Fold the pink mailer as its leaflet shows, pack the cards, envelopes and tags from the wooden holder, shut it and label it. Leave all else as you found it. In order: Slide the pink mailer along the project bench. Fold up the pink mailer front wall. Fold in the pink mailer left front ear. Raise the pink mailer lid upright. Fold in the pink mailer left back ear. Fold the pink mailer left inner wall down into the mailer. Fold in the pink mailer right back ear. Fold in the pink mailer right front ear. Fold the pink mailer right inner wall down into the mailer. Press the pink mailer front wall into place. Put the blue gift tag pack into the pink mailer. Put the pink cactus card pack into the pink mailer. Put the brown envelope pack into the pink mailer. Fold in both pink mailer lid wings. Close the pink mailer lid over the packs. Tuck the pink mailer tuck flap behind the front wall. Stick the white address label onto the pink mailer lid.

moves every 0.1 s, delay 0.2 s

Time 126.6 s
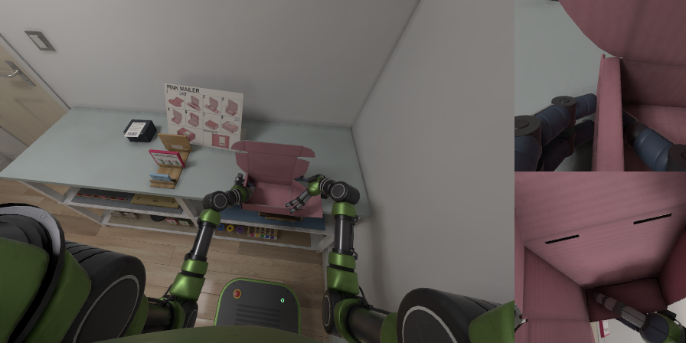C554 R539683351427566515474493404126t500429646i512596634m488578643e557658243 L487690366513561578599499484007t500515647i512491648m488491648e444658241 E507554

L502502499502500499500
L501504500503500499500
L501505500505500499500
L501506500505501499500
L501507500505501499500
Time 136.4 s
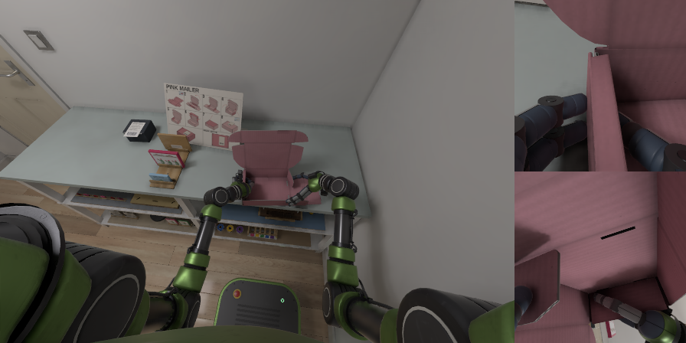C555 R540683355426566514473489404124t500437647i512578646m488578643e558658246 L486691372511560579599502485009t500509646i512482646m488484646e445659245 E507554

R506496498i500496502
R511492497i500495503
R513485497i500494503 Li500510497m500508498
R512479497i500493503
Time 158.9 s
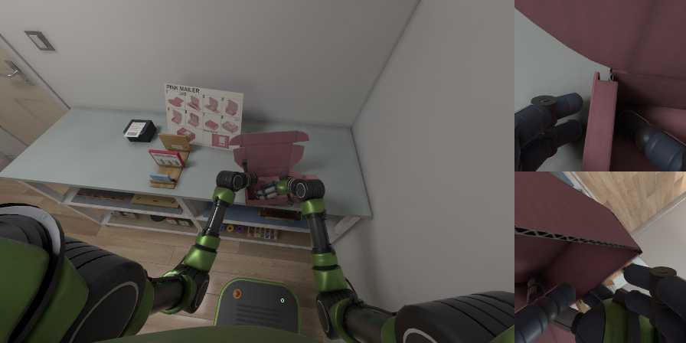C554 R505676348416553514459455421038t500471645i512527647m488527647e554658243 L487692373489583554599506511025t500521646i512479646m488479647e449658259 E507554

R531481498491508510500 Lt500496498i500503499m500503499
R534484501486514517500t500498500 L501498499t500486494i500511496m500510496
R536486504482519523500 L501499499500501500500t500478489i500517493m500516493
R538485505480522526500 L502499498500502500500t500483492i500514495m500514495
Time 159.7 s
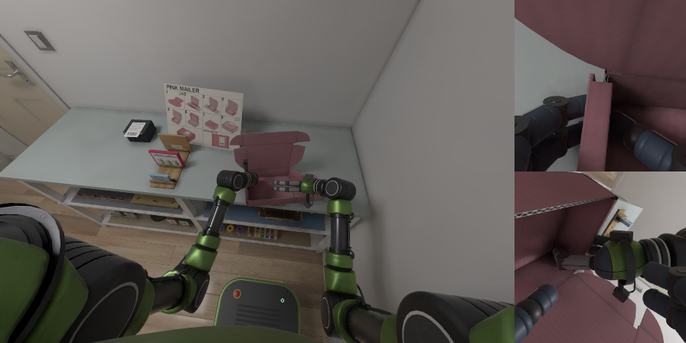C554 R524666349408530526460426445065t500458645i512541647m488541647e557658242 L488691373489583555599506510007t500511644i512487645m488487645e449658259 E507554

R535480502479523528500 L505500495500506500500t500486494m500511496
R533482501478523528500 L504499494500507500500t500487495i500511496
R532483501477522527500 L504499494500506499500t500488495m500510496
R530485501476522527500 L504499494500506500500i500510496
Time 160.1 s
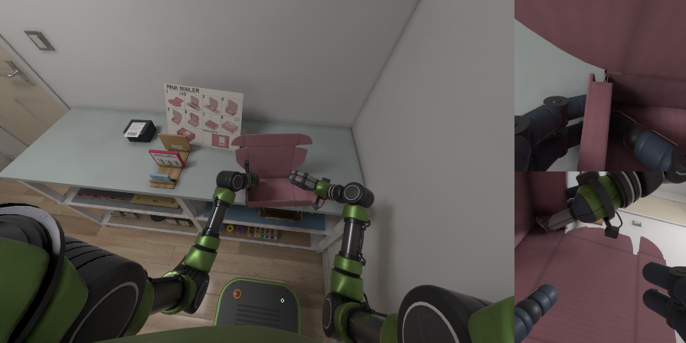C554 R537658351412508548478405476065t500458645i512541647m488541647e557658239 L489691371492583555600506504007t500512644i512487645m488488645e449658259 E507554

R528487501476521527500 L505500495500506500500t500489495i500509496m500509496
R525492501476520526500 L505500495500505500500i500509497m500508497
R522495501477518524500 L504500496500504500500t500490496i500508497
R517498501478515521500 L502500496500503500500
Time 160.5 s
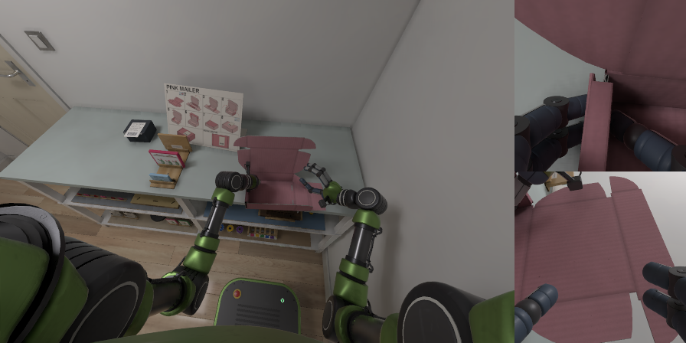C554 R550652352430497571513401508065t500458645i512541647m488541647e557659237 L491691370497583555600506496007t500512644i512487645m488488645e449658258 E507554

R512500500482512518500
R507500500488508511500 Lt500491496
Lm500507497
hold
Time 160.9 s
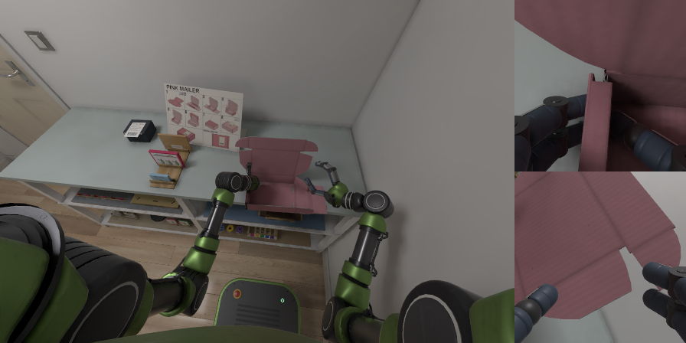C554 R556651353445501584541413528065t500458645i512541647m488541647e556659237 L492691369499583556599506492008t500512644i512487646m488488646e449658258 E507554

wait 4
R499499499 L499499499
hold
hold
R499499499 L499499499
hold
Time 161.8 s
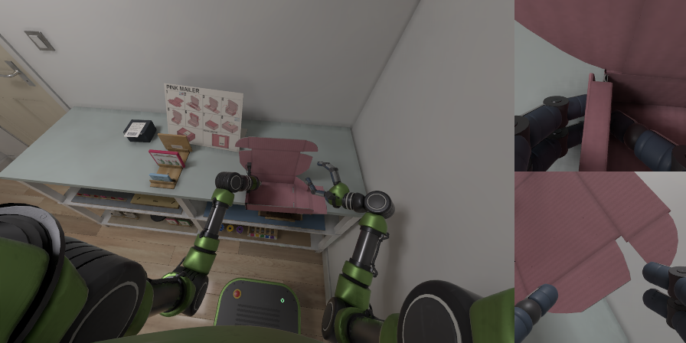C554 R557651353448503586546417530065t500458645i512541647m488541647e556659236 L492691369499583556599506492008t500512644i512487646m488488645e449658258 E507554

hold
R504503500491505509500 L499499500500501500500
R507507502481509517500 L499499500500502500500
R509510503476511521500 L499499500500503500500
R507511503477510519500
R504508501483507513500 L499499500500503500500
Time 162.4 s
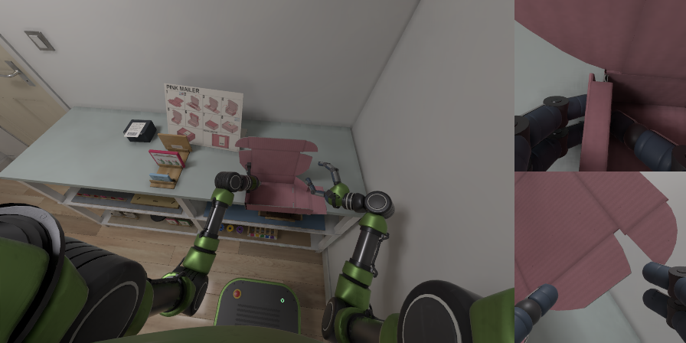C554 R558652353452506588555424535065t500458645i512541647m488541647e557659237 L492691369500583556599506491008t500512644i512487646m488488645e449658258 E507554

R502505500490504508500
R500502499495502504500
hold
hold
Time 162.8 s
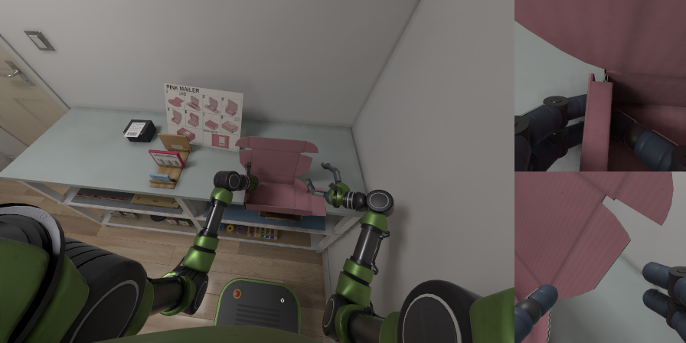C554 R561656354458517589571445544065t500458645i512541647m488541647e557658238 L492691369501583555599506488008t500512644i512487646m488488645e449658258 E507554

hold
R500505501492502506500t500496500i500504500m500504500 Lt500493497i500507497m500506498
R501512503483505512500t500495500i500506500m500505500 L500497498t500498499i500502499m500502499
R500517505476506517500i500505500m500505500 L499490495t500501500i500499500m500499500
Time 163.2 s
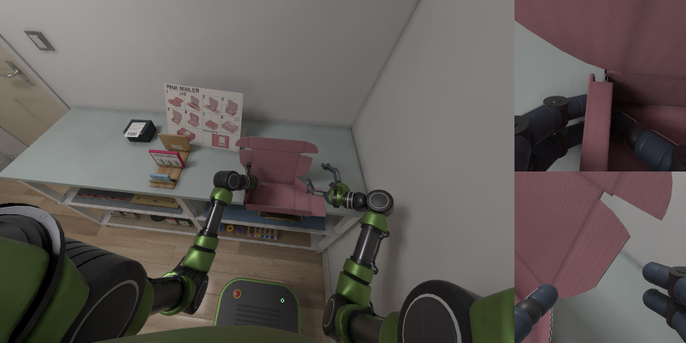C554 R561656354459518589572447544066t500458645i512541647m488541647e557658238 L492691369502583555599506488008t500512644i512487646m488488645e449658259 E507554

R499519506474506518500 L499482490t500502500i500498500m500498500
R497520506474505519500 L498473486498500498500t500503500i500497500m500497500
R496521506474505519500t500499500 L499466482495500495500t500504500i500496500m500496500
R495521506473504518500 L501463480490499492500t500511501i500489501m500489501
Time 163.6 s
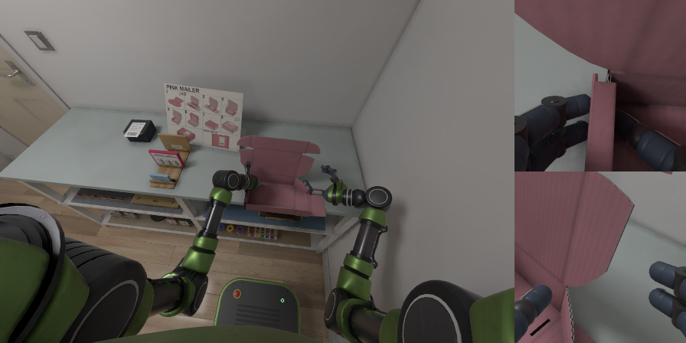C554 R561662356460534585583475550075t500453645i512546647m488546647e559658242 L492688367502583555599506488012t500515645i512485646m488486646e449658258 E507554

R494520507473503518500 L505465480486499492500t500511501
R493519508473502518500 L514474482484497497500
R492519509473501518500 L523486484484496503500m500496500
R492516509474500518500 L530499487485495508500
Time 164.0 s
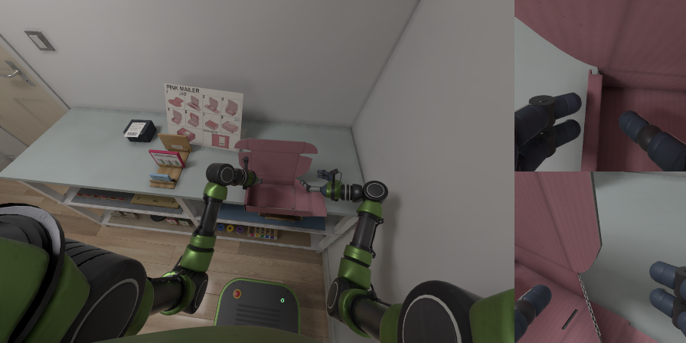C554 R559670358454550573587510548076t500453645i512546647m488546647e562657248 L493676360508589545599497488031t500525645i512476647m488476646e449658259 E507554

R492514508475500517500 L532510489486495510500t500501500
R492510507478500516500 L528526492489497508500
R492508507480499514500 L521539494493498505500
R493505506482499513500 L512545497
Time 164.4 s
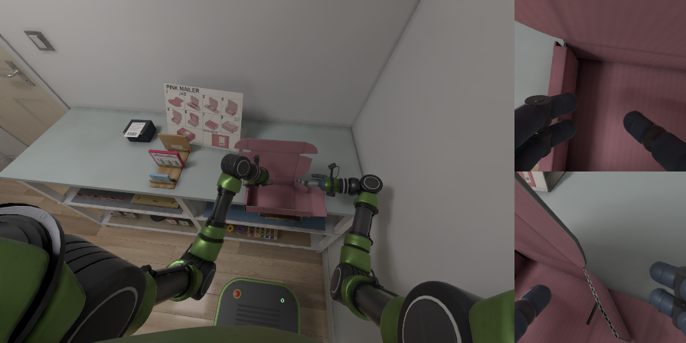C554 R556676361442559557581543539076t500453645i512546647m488546647e566655257 L502676356498596529600504494036t500527645i512474647m488474646e453657267 E507554

R494503506484499511500 L507542498
R495502504488499509500 L503533499
R496501503491499506500 L501523499
L499513499
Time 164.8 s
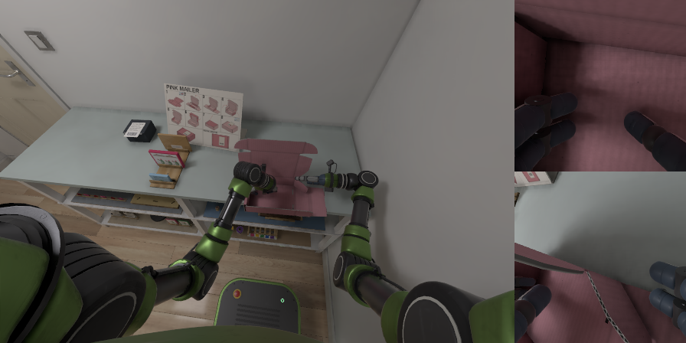C554 R554678363432559543573562529076t500453645i512546647m488546647e569652264 L507691354494597524600507495036t500527645i512474647m488474646e455656267 E507554

L498512499500500501500
Lt500504502
Lm500501501
L497512499t500505502
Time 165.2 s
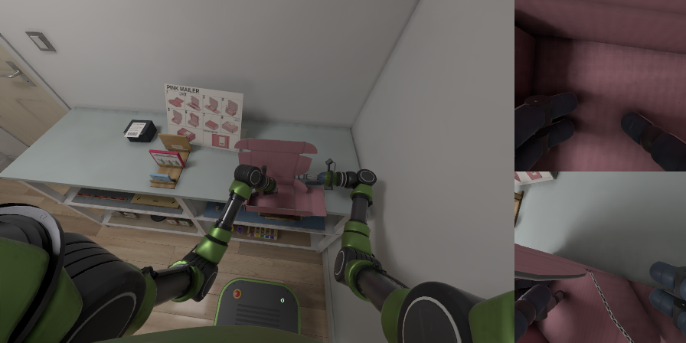C554 R553679365429559539570567526076t500453645i512546647m488546647e570651269 L508693356496597526600506495034t500525644i512474647m488473646e455657267 E507554

Lt500506503m500502502
hold
R500500501 Lt500507503
R500501502 Lt500507503
Lt500508503
hold
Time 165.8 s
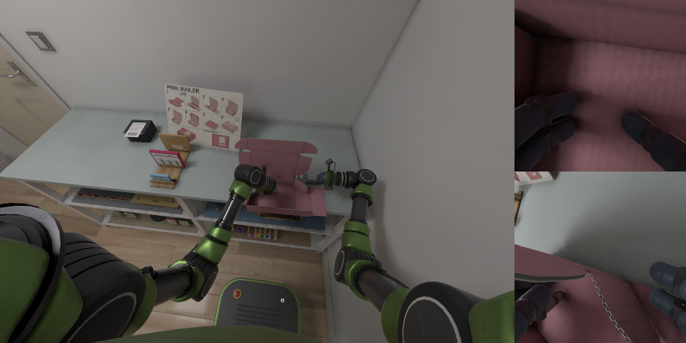C554 R553679365429559539570567526076t500453645i512546647m488546647e570651269 L508692356495597526600506495034t500525645i512474647m488473646e455657268 E507554

Lt500509503
hold
Lt500510503
R498501495499500501500
R496502487499500503500
R492503480497502506500 Lt500511502
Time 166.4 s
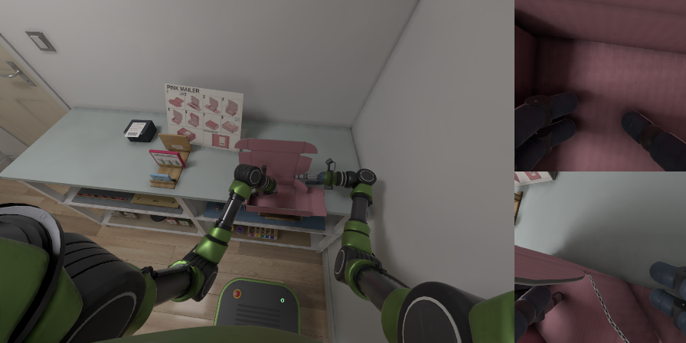C554 R553679365429559539570567526076t500453645i512546647m488546647e570651269 L508692356496597526600506495034t500525645i512474647m488474647e455657268 E507554

R488502477495506509500
R482501478493510512500 Lt500512502
R477501483491512514500
R472501488490513514500
